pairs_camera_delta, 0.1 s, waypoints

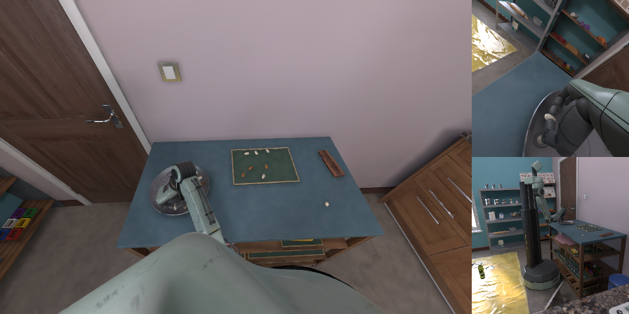R -275 229 812, 15 64 76, -99 12 9, 1, tips 22 41 128, 25 68 130, 8 54 77, -13 50 69. Base. Camera 1602, 0 -65 -76

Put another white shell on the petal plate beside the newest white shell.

position x=+0 y=+4 z=+5 rotation rx=+0.3 ry=-0.2 rz=+0.2 grip=-1 thumb thumb_x=+0 thumb_y=+2 thumb_z=+0 index index_x=+0 index_y=-3 index_z=-1 middle middle_x=+0 middle_y=+0 middle_z=+0 ring ring_x=+0 ring_y=+0 ring_z=+0 | base forward=+0 left=+0 turn_left=+0.0
